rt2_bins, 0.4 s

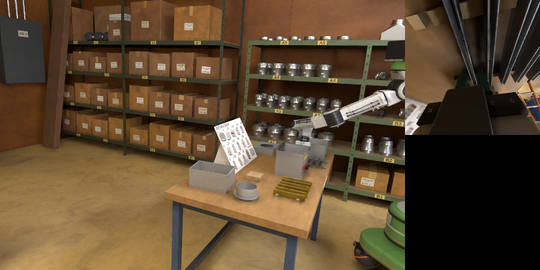R 628 -391 26, 24 24 -94, -70 71 0, 22. Base. Camera 1842 1213 604, -30 -93 -22, -95 30 4

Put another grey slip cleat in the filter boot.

0 128 128 127 128 128 128 255 128 128 128
